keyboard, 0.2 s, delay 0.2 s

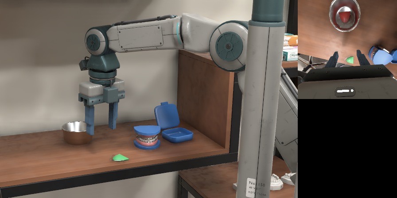R -116 384 1113, -4 100 4, 74 0 68, 59. Camera 455, 0 27 96, 100 -1 0

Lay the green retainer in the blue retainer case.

> d12 f10 s14 k1 e1
